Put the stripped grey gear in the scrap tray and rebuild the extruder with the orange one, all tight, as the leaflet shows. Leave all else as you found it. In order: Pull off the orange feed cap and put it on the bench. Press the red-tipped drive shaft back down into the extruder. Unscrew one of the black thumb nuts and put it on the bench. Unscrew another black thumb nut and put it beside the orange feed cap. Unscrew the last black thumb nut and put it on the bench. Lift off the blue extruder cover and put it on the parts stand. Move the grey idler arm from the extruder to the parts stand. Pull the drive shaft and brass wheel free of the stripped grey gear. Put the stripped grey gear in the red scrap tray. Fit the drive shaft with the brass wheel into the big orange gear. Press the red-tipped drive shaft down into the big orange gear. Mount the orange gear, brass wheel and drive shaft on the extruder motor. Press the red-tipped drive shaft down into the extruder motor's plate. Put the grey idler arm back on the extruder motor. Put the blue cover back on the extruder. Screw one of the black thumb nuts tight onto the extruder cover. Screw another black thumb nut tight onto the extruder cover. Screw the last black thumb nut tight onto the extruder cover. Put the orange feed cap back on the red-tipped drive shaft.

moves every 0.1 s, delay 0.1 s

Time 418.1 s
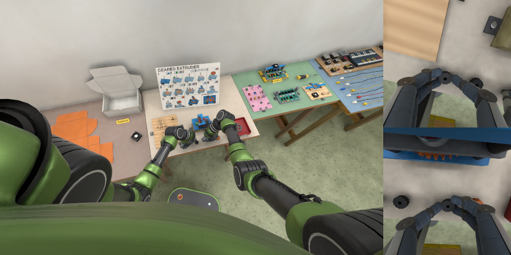C564 R528739341502600501592498539016t500482645i512515646m488516647e550647269 L493738333498600499592502539016t500516645i512482646m488482647e446657250 E513563

R500496499 L500496499
R500491499 L500491499
R500486499 L500487499
R500484499 L500484499
R500486499 L500486499
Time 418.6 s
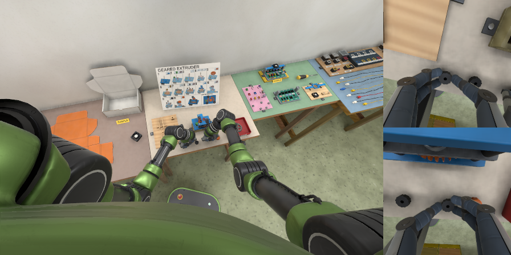C564 R527736341502600501592498539016t500482645i512515646m488516647e550648267 L492736333498600499592502539016t500516645i512482646m488482647e445657249 E513563

L500491499
hold
hold
hold
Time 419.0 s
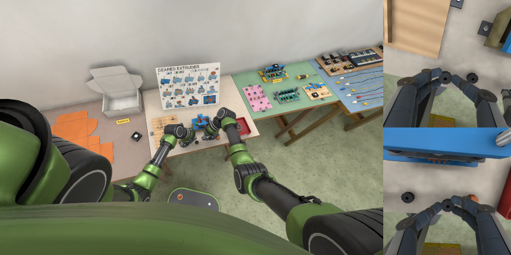C564 R527733341502600501592498539016t500482645i512515646m488516647e550649266 L492733333498600499592502539016t500516645i512482646m488482647e445657248 E513563

hold
R500485499500503501500 L500485499500497500500
R501470499501507502500 L500471499500493500500
R503454500502513503500 L501455499500489500500
R506447500502519504500 L501447500500487500500
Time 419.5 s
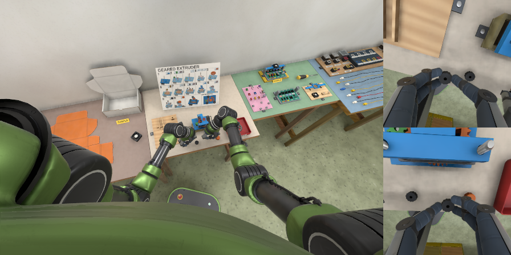C564 R528728341501600501594499535016t500482645i512515646m488516647e551649264 L493728333499600499590502543016t500516645i512482646m488482647e445657247 E513563

R515447506502523506500 L504444508500486500500
R525454512501524507500 L509447519500485500500
R537468520501525507500 L516462536499484500500
R546482525500525507500 L522479551499483500500
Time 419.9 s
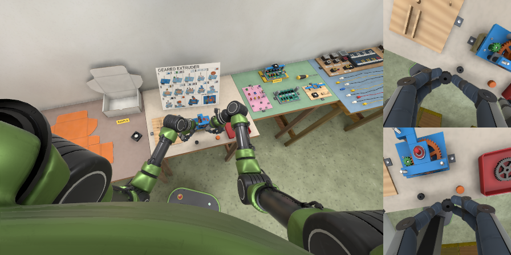C564 R533711344495600504599505511016t500482645i512515646m488516647e553652258 L494710337499600499582501557016t500516645i512482646m488482647e444657248 E513563

R551493528500525507500 L526492562499482500500
R553497529500524507500 L528497565500482500500
R552499528500524507500 L528498564500483500500
R551499527500524507500 L526499560500484500500
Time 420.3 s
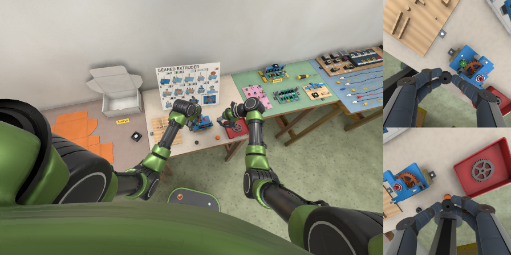C564 R549708353488599506598513482016t500482645i512515646m488516647e558651260 L502707356499600497569503572016t500516645i512482646m488482647e452656264 E513563

R547501524500523506500 L522504549500487500500
R541503521499520506500 L516508537501491500500
R527503514499513504500 L509508521501495500500
hold
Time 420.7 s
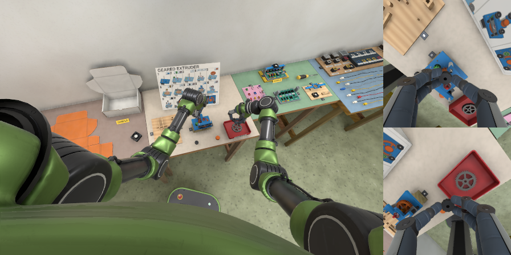C564 R564709361482598509589520459016t500482645i512515646m488516647e564648265 L510709372499600496558503581016t500516645i512482646m488482647e460652281 E513563

R504500501 L500501502
hold
R499499498501500499500
hold
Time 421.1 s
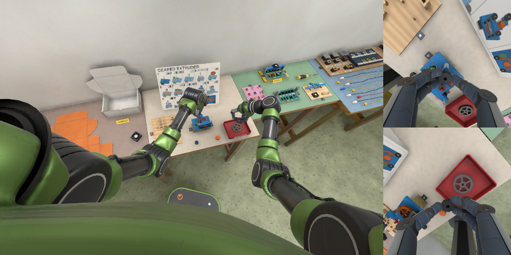C564 R566710362481598509587521456016t500482645i512515646m488516647e566647267 L510710374500600497557503582016t500516645i512482646m488482647e462651283 E513563

hold
hold
L500501500499500500500
L499502500
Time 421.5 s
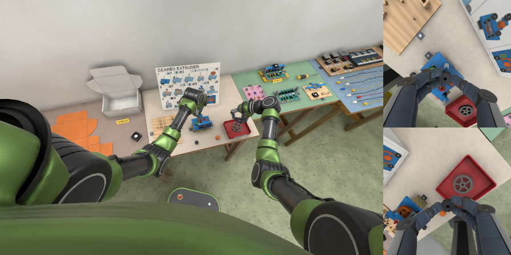C564 R566710362482598510587521456016t500482645i512515646m488516647e566647267 L510710374500600497557503582016t500516645i512482646m488482647e462651283 E513563

L499503500499500501500
L499503499499500501500
L499503499
L499503499
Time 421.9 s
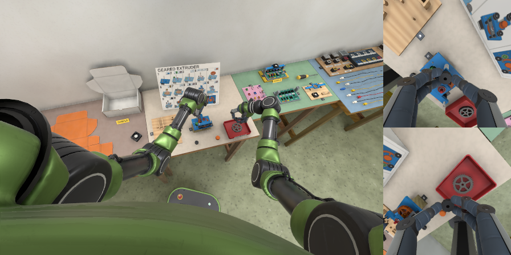C564 R566710362482598510587521456016t500482645i512515646m488516647e566647267 L510711374499600496557504582016t500516645i512482646m488482647e462650284 E513563

hold
hold
hold
hold
hold
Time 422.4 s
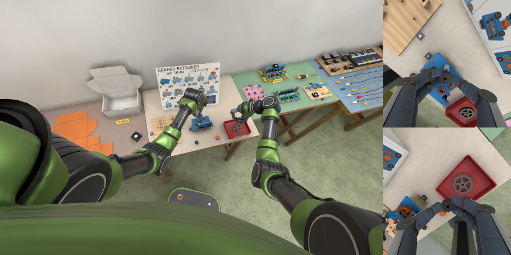C564 R566710362482598510587521456016t500482645i512515646m488516647e566647267 L510712374499600495557505582016t500516645i512482646m488482647e462650284 E513563

hold
hold
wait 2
L499501499
L499503499501503500500i500504499m500508497
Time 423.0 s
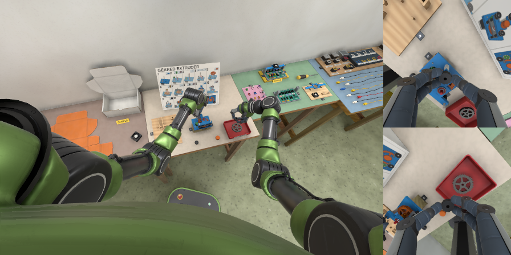C564 R566710362482598510587521456016t500482645i512515646m488516647e566647267 L510712374499600495557505582016t500516645i512482646m488482647e462650284 E513563

L499504498502521499500
L500502498503541499500
L500500498503558499500
Ri500495499m500492497 L500500498502567499500t500493497i500505499
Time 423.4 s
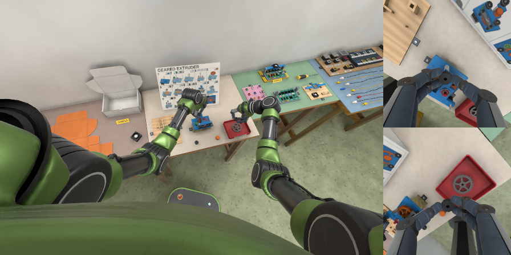C564 R566710362482598510587521456016t500482645i512515646m488516647e566647267 L510713374498600498577503564016t500516645i512482646m488483646e461650285 E513563

L499500499501570499500t500492497
L499500499500571499500i500505499
L499500499499571499500t500490496i500506498m500508497
L499500498499571499500
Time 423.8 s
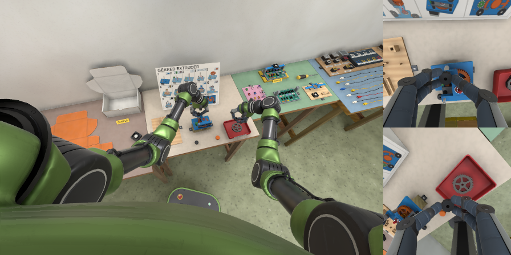C564 R566710362482598510587521456016t500482645i512515647m488516646e566647267 L510713373497600501598503482016t500516645i512483646m488483646e463645296 E513563

L499500498499571499500
L499500498499571500500t500490496i500507498m500509497
L499499498499572500500t500488496i500508498m500510497
L499499498499572500500t500487495
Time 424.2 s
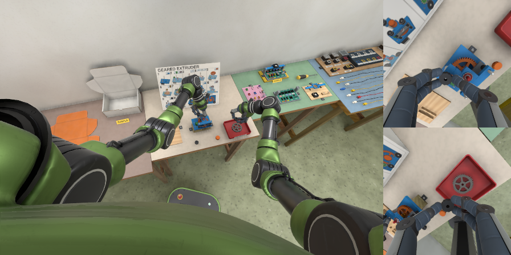C564 R566709362482598510587521456016t500482645i512515647m488516646e566647267 L510713373499600503555503417015t500516644i512483646m488484646e469635309 E513563

L499499499499571500500
L499500499499571501500
L499499499500571501500t500488496
L499499499500572501500i500506498m500509497
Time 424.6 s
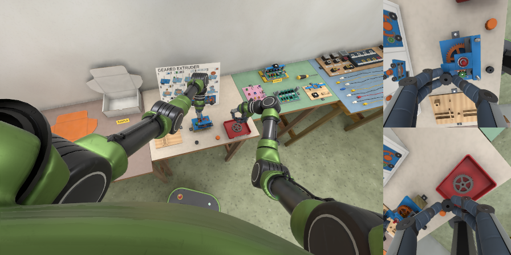C564 R566709363482598510587521456016t500482645i512515647m488516646e566647267 L510713373501600503478503402015t500517645i512484646m488484646e478624317 E513563

L499500499500572501500i500505498
L500500499500571501500t500488496m500508498
L500500499500571501500t500488496i500504499m500507498
L500500499501571501500t500489496
